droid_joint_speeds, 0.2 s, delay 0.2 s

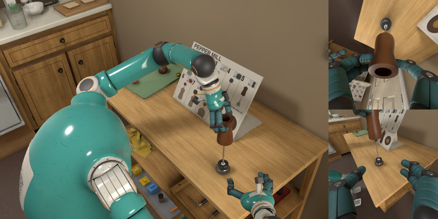R joints 40 54 35 101 115 -97 45, 470 -319 158, 25 89 -37, 96 -27 0, 80, tips 0 -49 146, 12 48 147, -12 48 147. L joints 137 30 -64 83 95 -89 -48, 490 -144 237, 23 -27 -93, 70 72 -3, 42, tips 0 32 131, 12 -27 130, -12 -28 130. Torso joints 349. Base. Camera 92 -820 960, 21 74 -64, 94 -33 -8

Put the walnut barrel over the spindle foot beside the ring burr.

[-0.01, -0.01, 0.00, 0.00, 0.00, 0.00, -0.01, 0.37, 0.000, 0.000, 0.000, 0.000, 0.000, 0.000, 0.000, 0.000, 0.000, -0.24, 0.02, -0.18, 0.25, -0.18, 0.24, 0.13, 0.79, 0.000, 0.000, 0.000, 0.000, 0.000, 0.000, 0.000, 0.000, 0.000, 0.003, 0.000, 0.000, 0.00]
